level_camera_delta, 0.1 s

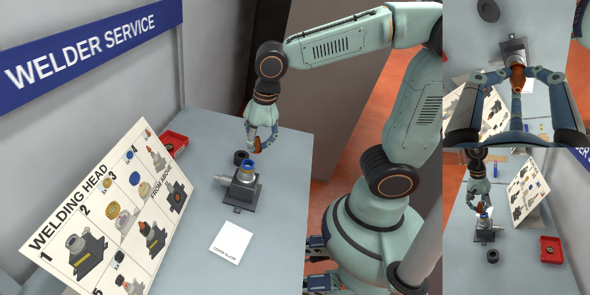R 128 460 580, 0 100 2, 50 2 -87, 23, tips 0 -18 146, 19 12 145, -16 9 146. Base. Camera 667, 4 64 77, 100 -6 0

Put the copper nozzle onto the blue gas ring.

R486512483499500500485t500507497i492495496m507495497
